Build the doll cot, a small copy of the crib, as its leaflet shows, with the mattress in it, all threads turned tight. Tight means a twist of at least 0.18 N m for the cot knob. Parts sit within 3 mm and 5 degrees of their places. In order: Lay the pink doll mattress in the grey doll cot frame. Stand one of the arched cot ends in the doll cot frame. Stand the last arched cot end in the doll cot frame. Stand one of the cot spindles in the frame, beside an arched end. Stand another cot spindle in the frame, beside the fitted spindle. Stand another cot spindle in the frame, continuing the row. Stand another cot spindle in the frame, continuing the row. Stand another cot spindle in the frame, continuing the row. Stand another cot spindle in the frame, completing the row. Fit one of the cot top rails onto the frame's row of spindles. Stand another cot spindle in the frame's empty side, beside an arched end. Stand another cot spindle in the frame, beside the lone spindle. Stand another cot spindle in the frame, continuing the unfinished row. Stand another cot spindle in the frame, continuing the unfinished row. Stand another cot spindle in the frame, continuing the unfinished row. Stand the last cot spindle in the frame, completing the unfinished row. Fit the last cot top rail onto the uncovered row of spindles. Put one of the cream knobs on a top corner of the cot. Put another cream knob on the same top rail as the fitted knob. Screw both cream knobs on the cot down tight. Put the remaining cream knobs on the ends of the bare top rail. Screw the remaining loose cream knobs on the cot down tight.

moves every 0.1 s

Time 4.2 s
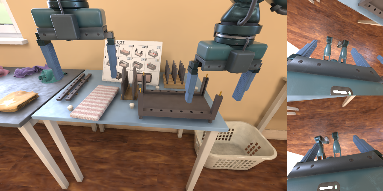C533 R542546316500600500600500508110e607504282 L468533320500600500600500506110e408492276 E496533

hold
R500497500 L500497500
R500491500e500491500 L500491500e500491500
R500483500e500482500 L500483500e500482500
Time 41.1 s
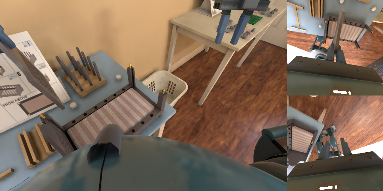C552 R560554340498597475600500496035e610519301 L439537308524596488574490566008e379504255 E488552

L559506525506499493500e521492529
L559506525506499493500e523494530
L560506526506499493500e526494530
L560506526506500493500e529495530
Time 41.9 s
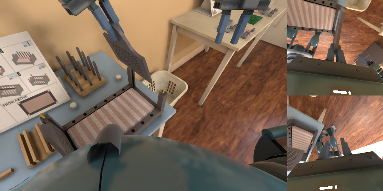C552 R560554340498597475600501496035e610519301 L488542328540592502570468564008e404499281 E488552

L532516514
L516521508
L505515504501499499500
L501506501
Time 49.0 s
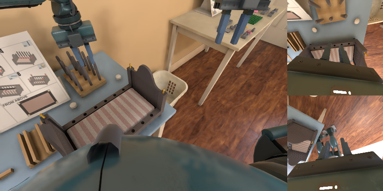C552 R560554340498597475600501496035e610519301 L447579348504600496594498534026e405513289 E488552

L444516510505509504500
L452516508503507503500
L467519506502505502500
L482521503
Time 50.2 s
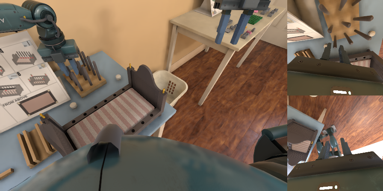C552 R561554340498597475600501496035e610519301 L429594351500600500597500524026e396521285 E488552

L500525500
L500515500
L500506500
hold
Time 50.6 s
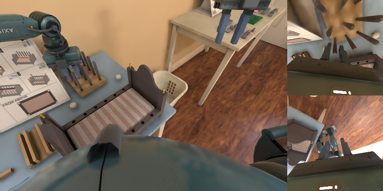C552 R560554340498597475600501496035e610519301 L429601351500600500597500524026e397524286 E488552

L500500500500500500474
hold
hold
hold
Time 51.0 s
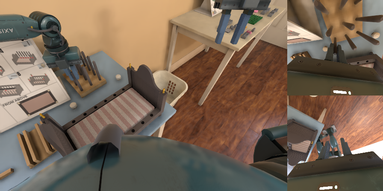C552 R560554340498597475600501496035e610518301 L429600351500600500597500524011e397524286 E488552

hold
hold
L500485500
L501471498
L502465490500502500500
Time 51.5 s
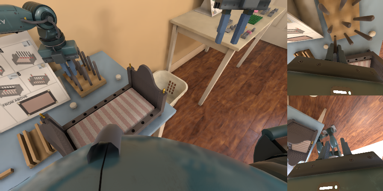C552 R561554340498597475600501496035e610518301 L429594351500600500597500524011e396522285 E488552

L503469480500505500500
L506476467500511500500
L508484456500516500500e479485475
L509489453499518500500e480488474
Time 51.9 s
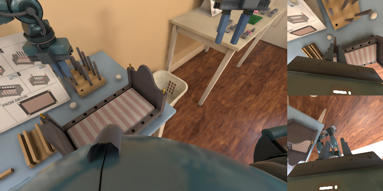C552 R560554340498597475600501496035e610519301 L431584336500600501600500507011e389515277 E488552

L508490455499519500500e482492476
L508490456499519500500e483495476
L508490455499518500500e485495477
L508496457499516500500e487498479
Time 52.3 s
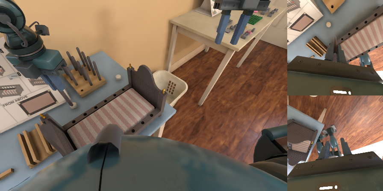C552 R560554340498597475600501496035e610519301 L435580317499600501598501480011e382512266 E488552

L507504462499513500500e489503484
L505515473499508500500e492506491
L503520485499504500500
L501515494
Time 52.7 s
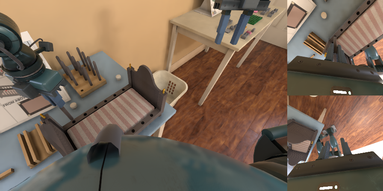C552 R560554340498597475600501496035e610519301 L436585307499600500595501470011e378514262 E488552

L500506499
hold
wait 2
L500505500501500499500
L499510499
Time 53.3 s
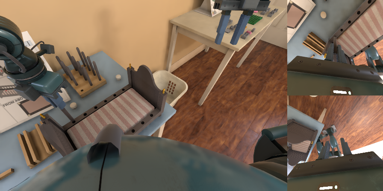C552 R560554340498597475600501496035e610519301 L436587307500600500595500470011e378515262 E488552

L499514499
L499514500
L500515500
L500514500
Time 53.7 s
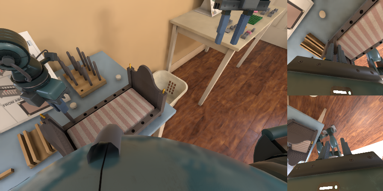C552 R560554340498597475600501496035e610519301 L436593307500600501595500470011e378518263 E488552

L500509500
hold
L500502500
hold
L500502500500500499515
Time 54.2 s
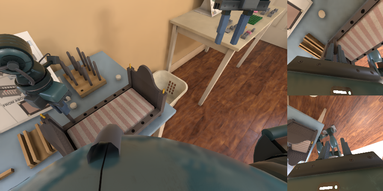C552 R560554340498597475600501496035e610519301 L436595307500600501595500470011e378519263 E488552

hold
hold
hold
hold
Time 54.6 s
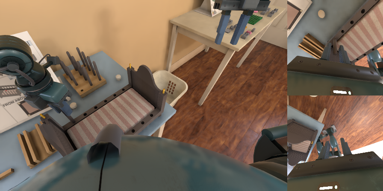C552 R561554340498597475600501496035e610519301 L436595307501600501595499470026e377519263 E488552

hold
L500487500
L500473500e501487494
L500463502e502482493
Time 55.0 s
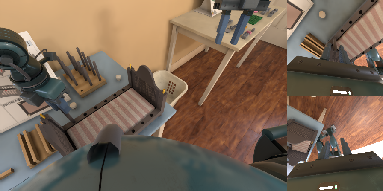C552 R561554340498597475600501496035e610519301 L436590307501600501595499470026e377516262 E488552

L500461506500499500500
L500470518500496500500
L501483530500493500500
L501496542499489501500
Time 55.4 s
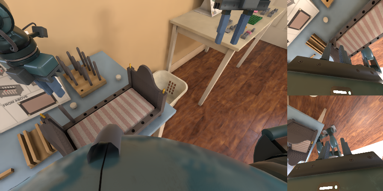C552 R560554340498597475600501496035e610519301 L436577314501600501597499475026e380511263 E488552

L501505549499485501500
L501508551500483500500e525501532
L501508550501483500500
L501508551501482500500
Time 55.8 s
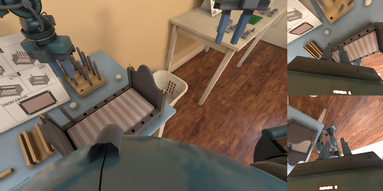C552 R560554340498597475600500496035e610519301 L437579335501600500600499498026e390512276 E488552

L501509551500483501500
L501511550500485501500
L502513544501488500500
L501517531501492500500
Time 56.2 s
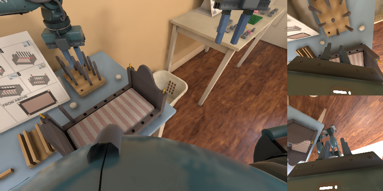C552 R560554340498597475600500496035e610519301 L438583353500600499598500518026e403518289 E488552

L500519517
L499514507501499501500
hold
hold
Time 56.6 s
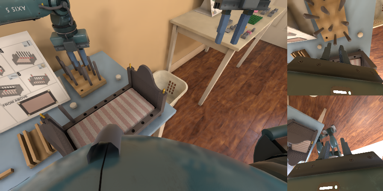C552 R560554340498597475600501496035e610519301 L438589360500600500597500523026e407522292 E488552

hold
hold
hold
L500512501
L499523501500500499500e502509504
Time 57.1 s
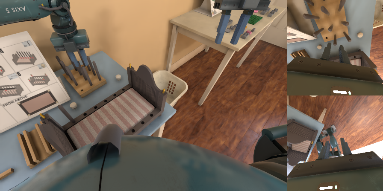C552 R560554340498597475600501496035e610519301 L438590360500600500597500523026e407522292 E488552

L499529501
L499525501500500500500
L500516500
L500505500
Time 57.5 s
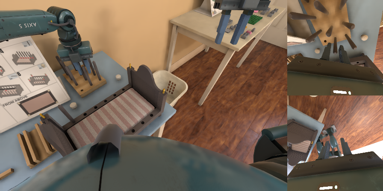C552 R560554340498597475600501496035e610519301 L437601360500600500597500523026e408527293 E488552

hold
L500500500500500500474
L500500500
hold
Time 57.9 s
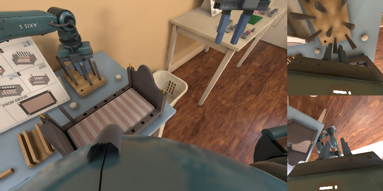C552 R560554340498597475600501496035e610519301 L437601360500600500597500523015e408527293 E488552

hold
hold
hold
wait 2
L500485500
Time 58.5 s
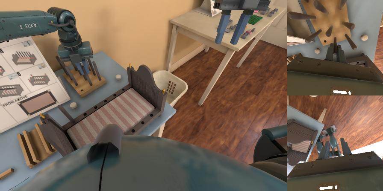C552 R560554340498597475600501496035e610519301 L438601360500600500597500523011e407527293 E488552

L500471499
L502464491500502500500
L504469480500505500500
L506476466500510500500
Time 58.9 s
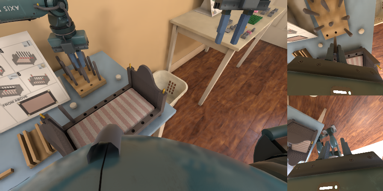C552 R560554340498597475600501496035e610519301 L438588356500600500598500520011e404519290 E488552

L507484455500515500500
L507489452499518500500e475484476
L508490452499519500500e479486477
L508490453499519500500e480489477
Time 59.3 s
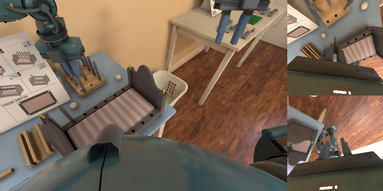C552 R560554340498597475600501496035e610519301 L441582337500600501600500496011e393513280 E488552

L508491453499519500500e482494479
L507496456499516500500e484495481
L506504461499513500500e488498485
L505514473499508500500
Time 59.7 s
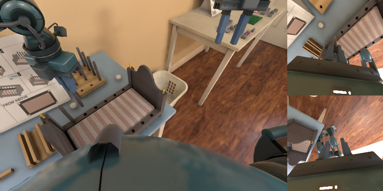C552 R560554340498597475600501496035e610519301 L444581317500600501596501471011e386510272 E488552

L503521485
L501516494
hold
hold
hold
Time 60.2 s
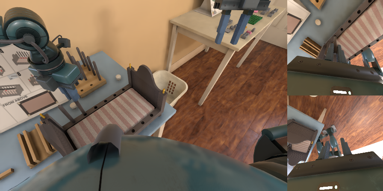C552 R560554340498597475600501496035e610519301 L445586314500600500595500470011e385513272 E488552

hold
L500505500500501499500
L499510500501501499500
L499513500501500499500
L499514500
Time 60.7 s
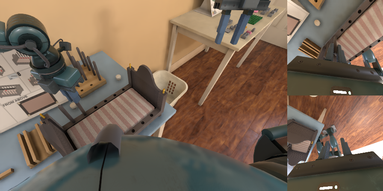C552 R560554340498597475600501496035e610519301 L445590314501600501595500469011e385514272 E488552

L500514500
L500514500
L500509500
hold
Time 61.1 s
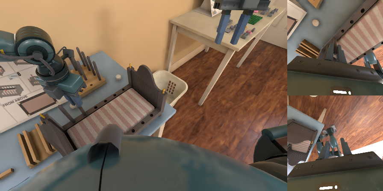C552 R560554340498597475600501496035e610519301 L445594314501600501595499469011e385517273 E488552

hold
L500502500500500500515
hold
hold
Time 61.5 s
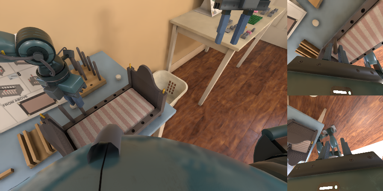C552 R560554340498597475600501496035e610519301 L445595314501600501595499470024e385517273 E488552

hold
hold
hold
hold
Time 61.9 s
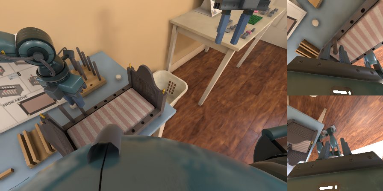C552 R561554340498597475600501496035e610519301 L445595314501600501595499469026e385517273 E488552

hold
L500486500
L500473501
L500462503e501482493
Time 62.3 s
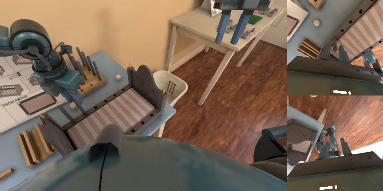C552 R561554340498597475600501496035e610519301 L445589314501600501595499469026e384515271 E488552

L500461506499499500500e504481495
L501470518499496500500
L501485530500493500500
L502497543500489500500
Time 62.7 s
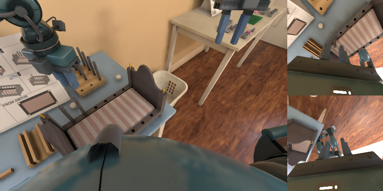C552 R561554340498597475600501496035e610519301 L445577320501600500596499473026e388510273 E488552

L502505550500485500500
L502508552500483501500e529505529
L502508551500482501500e531506528
L502508552500482500500e533511528
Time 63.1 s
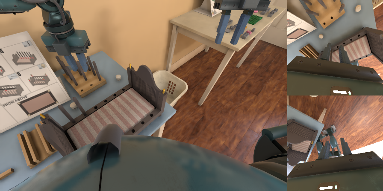C552 R560554340498597475600501496035e610519301 L446579343500600500600500498026e400512285 E488552

L501509552500482500500e536515527
L501510551501485501500
L502512545501488501500
L501517531501492500500
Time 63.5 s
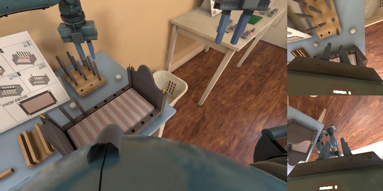C552 R560554340498597475600500496035e610519301 L447583364500600499598500520026e416520296 E488552

L500520517
L499514507501499501500
L500506503
hold
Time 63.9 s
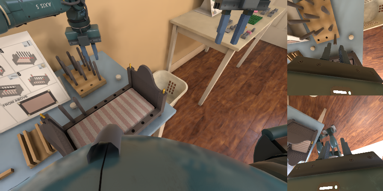C552 R560554340498597475600501496035e610519301 L447589368500600500597500523026e421525298 E488552

L500500500
hold
hold
hold
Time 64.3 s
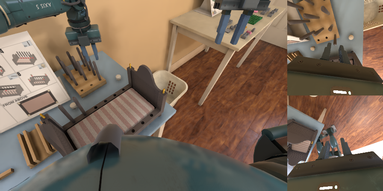C552 R560554340498597475600501496035e610519301 L447589368500600500597501523026e421525298 E488552

L500512500
L499523501500500499500
L499529500
L500525500
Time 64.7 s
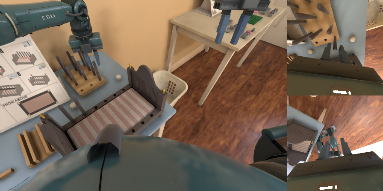C552 R561554340498597475600501496035e610519301 L447596368501600500597500523026e421529299 E488552

L500516500
hold
hold
L500500500500500500474
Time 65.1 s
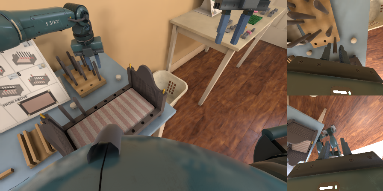C552 R560554340498597475600501496035e610519301 L447600369500600500597500523026e421531299 E488552

hold
hold
hold
hold
hold
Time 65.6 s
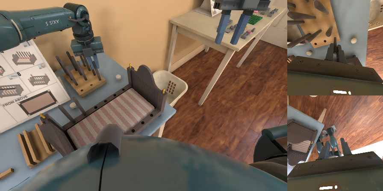C552 R560554340498597475600501496035e610519301 L447600369500600500597500523011e421531299 E488552

L500486500
L501471498
L502464490500502500500
L503469480500505500500
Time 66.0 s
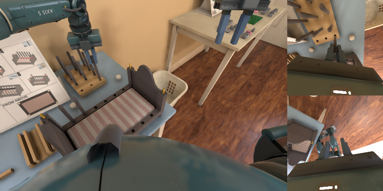C552 R560554340498597475600501496035e610519301 L447593368500600500597500523011e419525298 E488552

L504476466500510500500e470472482
L506484454500515500500e466474478
L508488450500518500500e468479477
L508490451499519500500e473485479
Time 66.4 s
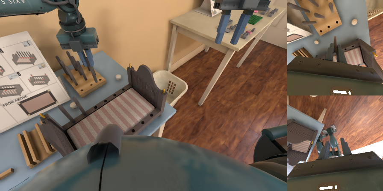C552 R561554340498597475600501496035e610519301 L449583350500600501600500503011e405514289 E488552

L508490452499520500500e476487480
L507491451499519500500e478489480
L507496454499516500500e483492483
L506504460499513500500
